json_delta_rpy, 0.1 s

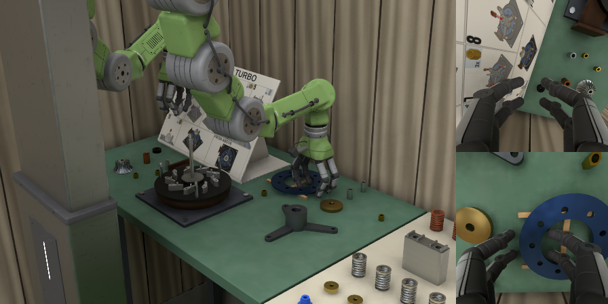R 522 -121 16, 0 1 -100, -2 100 1, 50, tips 19 -33 146, 18 33 146, -18 33 146, -18 -33 146. L 406 343 145, 0 0 -100, -96 -27 0, 25, tips 19 21 147, 18 -20 147, -18 -21 147, -18 21 147. Base. Camera -581 -1170 773, 56 72 -40, 78 -62 -3

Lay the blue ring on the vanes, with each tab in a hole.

{"right": {"grip": 0.35, "thumb": {"thumb_x": 0.0, "thumb_y": 5.1, "thumb_z": 0.0}, "index": {"index_x": 0.0, "index_y": -4.3, "index_z": 0.1}, "middle": {"middle_x": 0.0, "middle_y": -4.3, "middle_z": 0.1}, "ring": {"ring_x": 0.0, "ring_y": 5.1, "ring_z": 0.1}}}
